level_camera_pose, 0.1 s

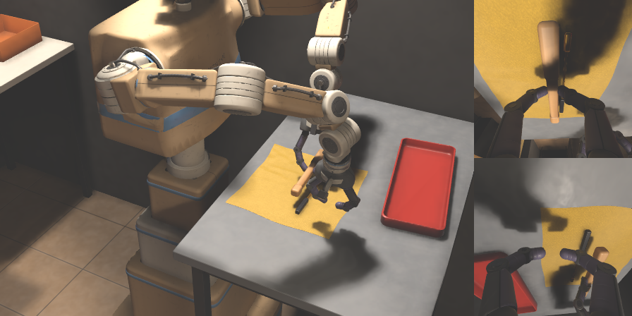R 216 922 1091, 3 97 22, -87 -8 49, 21, tips 0 -19 131, 0 18 132. L 185 930 1250, -12 97 -23, 88 0 -47, 13, tips 0 15 146, 0 -15 147. Base. Camera 984, -1 58 81, 100 1 0
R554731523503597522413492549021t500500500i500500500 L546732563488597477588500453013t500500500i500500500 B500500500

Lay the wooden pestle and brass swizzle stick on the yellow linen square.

R554731523503597522413492549086t500461516i500541516 L546732563488597477588500453000t500492497i500511496
